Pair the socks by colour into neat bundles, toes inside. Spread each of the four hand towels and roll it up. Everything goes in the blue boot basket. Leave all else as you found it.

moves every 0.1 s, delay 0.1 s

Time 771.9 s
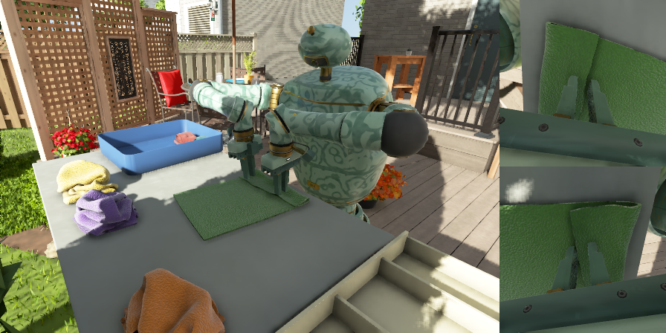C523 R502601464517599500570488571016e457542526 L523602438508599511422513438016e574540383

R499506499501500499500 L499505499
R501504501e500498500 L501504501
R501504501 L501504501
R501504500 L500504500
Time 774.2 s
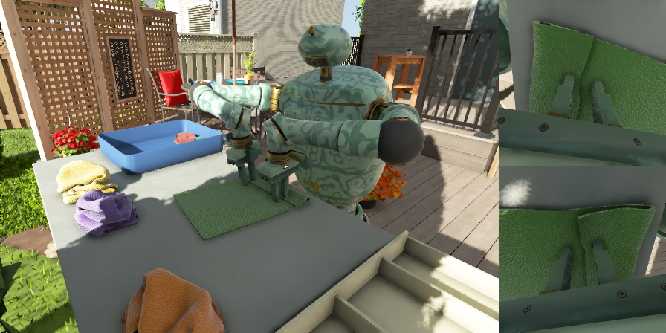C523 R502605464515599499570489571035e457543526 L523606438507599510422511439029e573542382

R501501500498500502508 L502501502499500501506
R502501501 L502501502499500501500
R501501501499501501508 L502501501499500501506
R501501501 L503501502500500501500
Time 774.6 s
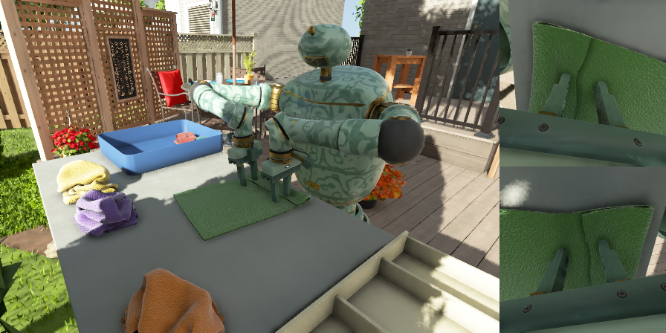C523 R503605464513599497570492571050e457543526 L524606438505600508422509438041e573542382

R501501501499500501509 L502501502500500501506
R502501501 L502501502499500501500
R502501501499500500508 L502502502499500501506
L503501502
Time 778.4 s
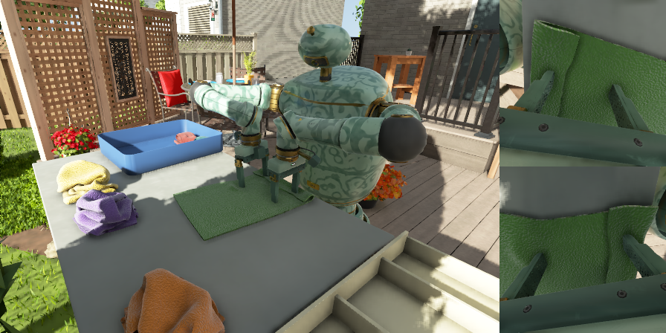C523 R507605467510599494571497570105e457543527 L527606441501600506422504438076e574541382

R502490502 L502490502
R502486501 L501486502
R503486502500500501479 L502486502500501500489
R510491507499501503500 L508492506498502502500
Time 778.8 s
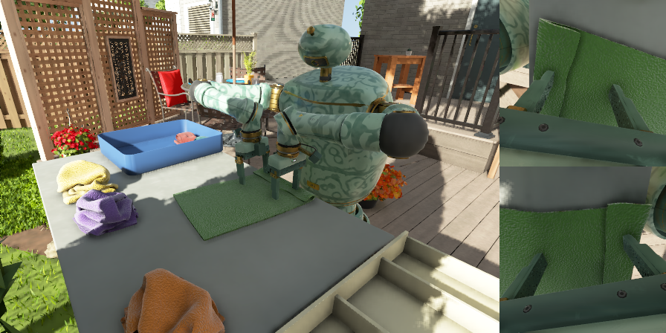C523 R507601468510599494571497570105e457540527 L528602442501600506422505438076e574537383

R519497512498502505460 L514497510497504504479
R523499514497502506480 L516499512496506505500
R523499514498502506478 L516499512496506505489
R522500515498502506500e506503482 L516500513496505505500
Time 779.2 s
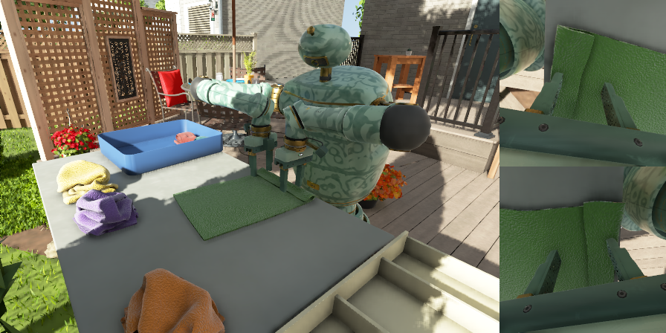C523 R515600473502600491573505568050e459537522 L534601446495600501418497443043e574535383

R522500514498502506500e504527478 L515500512497505505500
R514500509499502503500e503527484 L509500507498503503500
R504500503500501501500e501511495
L500499501
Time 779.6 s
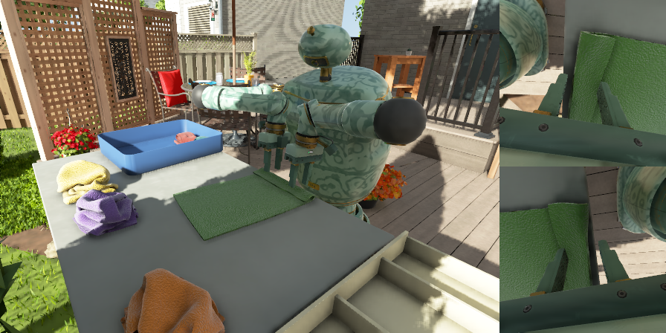C523 R522600478495599489574511566043e460545516 L539601450489599498415490448043e572533384

hold
R501501500 L501501500
R500506499500499500500e499510500 L500506500
R499511499e499518500 L500511500
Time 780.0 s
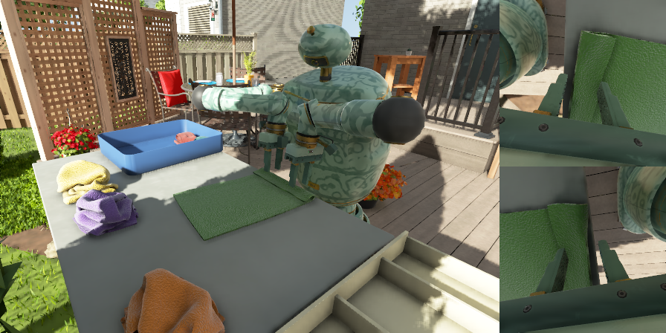C523 R522600477494599489574512566043e460547516 L539601450490599498415490448043e572534384

R498513499500499500500 L500513500500499500500
R498513498500499500491 L500512500500499501491
R498508498499499502500 L499507500499499502500
R497502498498500503491 L497503499498499503492
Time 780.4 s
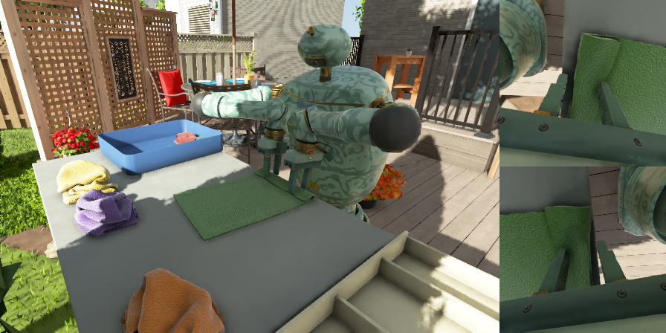C523 R521606477495599489573512567034e460551516 L538606449489599497416489447034e571537384

R496500497497500504500 L496501497497500504500
R496501498497500504492 L496500497497500504492
R496500498498500503500 L496500498498500503500
R497500498499500502493 L496500498499500502492
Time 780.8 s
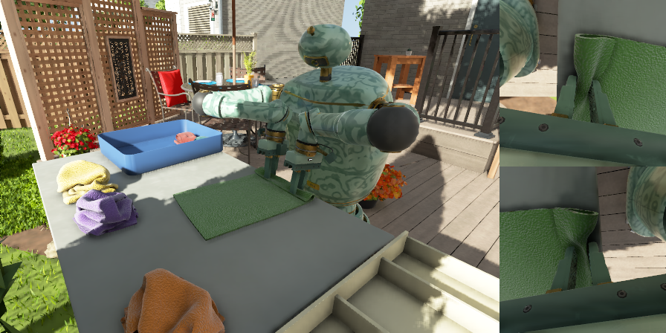C523 R519606475489598485572519567018e460549515 L537606449483598493417482447019e570537385

R497500498499501502500 L496500498499500502500
R497500499499501502495 L497500498499500502493
R497500499 L498500498
L499500499500500500494
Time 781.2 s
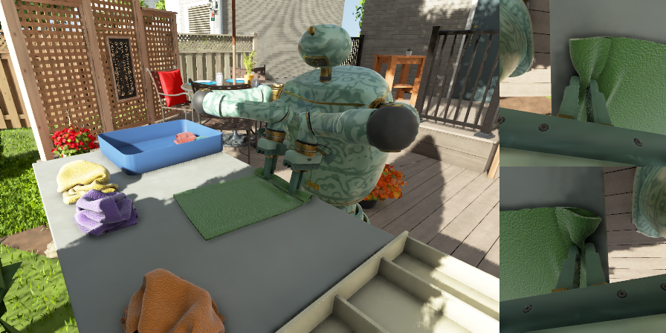C523 R518605475486598483572522566009e460548515 L535606448481598492417479448011e570537385

L500500500500500500494
R498501500 L500500500
hold
hold
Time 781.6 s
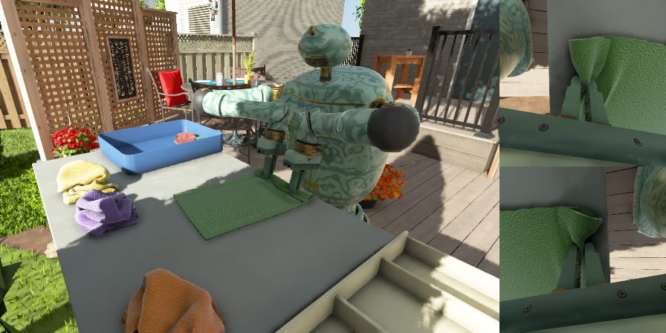C523 R518605474486598483572522566008e460548515 L535606447480598492417479448008e570537385

hold
R497494500503500497500 L498493498502500496500
R494487499505500493500 L495487496504500492500
R492487497507499490500 L493487495506500490500
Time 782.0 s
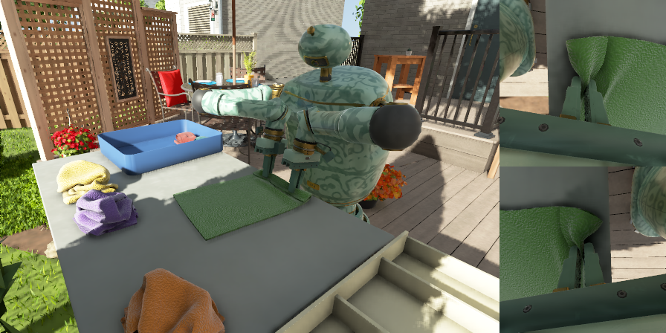C523 R516602474491599486573516567007e459548518 L534603447486599495416486447007e572535384

R491490496508499489500 L492489495507500489500
R490491495508499488500 L491490494508501488500
R490492495508499487500 L491491494508501487500
R490496495508499487500 L490495494508500488500
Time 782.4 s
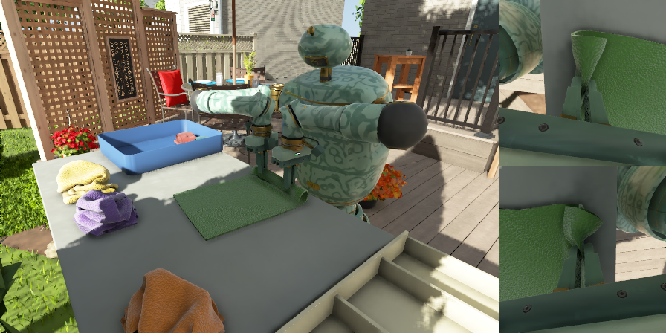C523 R512598471510600498572494569007e457550524 L530599444504600507415507447007e573535384

R489500494508499488500 L489499493508500488500
R488502494507499489500 L490502493507501489500
R489503494507500489500 L490503493507501489490
R492504496507500490500 L492504494506500490500
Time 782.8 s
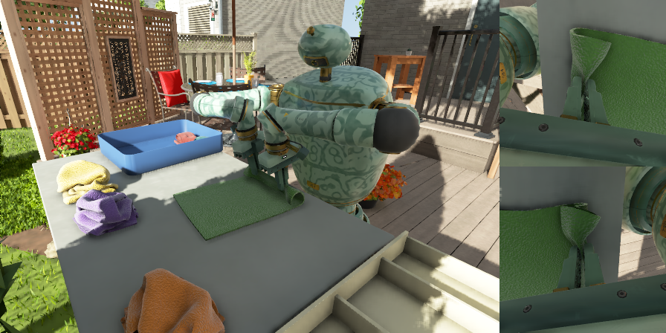C523 R507599468527596509569474568007e456553526 L525599441522596518418528450005e569538385

R494505497506499491500 L494505495505500491500
R495506498506499491500 L496506497505501491500
R496507499506499491500 L497506498505501491500
R500507501506499491500 L501507500505500490500
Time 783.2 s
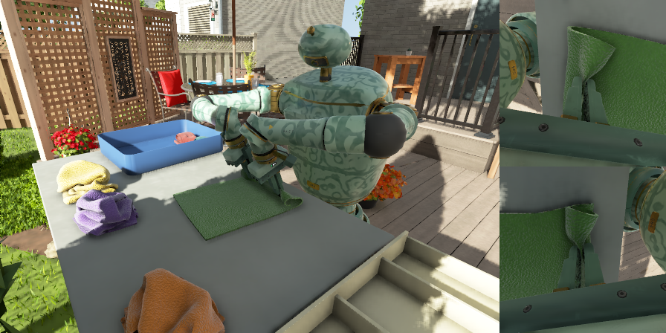C523 R505601467540590518563458566007e457556524 L522602440535590526423543454005e565541387

R505506504506499491500 L505506502505500490500
R507504506505500493500 L508504503504501493500
R507503505504500496500 L508503504503500495500
R505501504502499498500 L506501503501500497500
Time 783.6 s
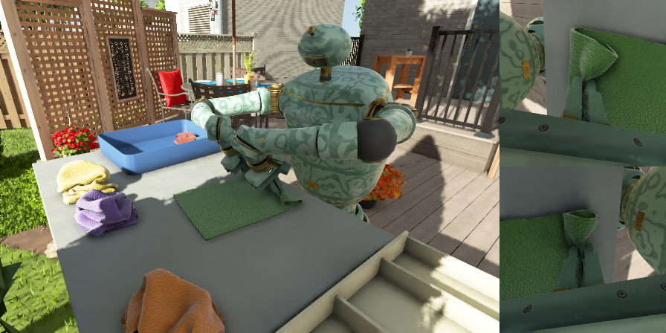C523 R507603468550583524557447563007e458559524 L524604441545584532428555457005e563544388

hold
R501501502500500500500 L502500500
hold
R501500501501500501500 L501499500
